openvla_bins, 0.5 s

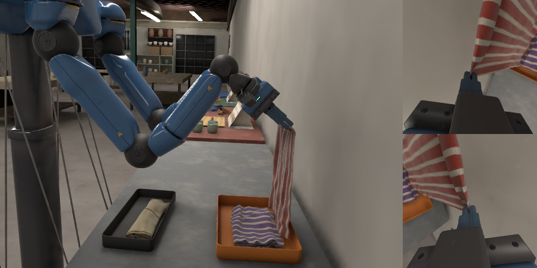R 230 -28 933, 76 64 11, 65 -74 -19, 3. L 238 -75 1139, 76 64 11, -65 74 20, 3. Base. Camera 1342, 4 -97 -22

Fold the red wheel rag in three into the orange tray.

101 141 133 129 127 133 16 101 142 133 128 127 133 14 128 128 128
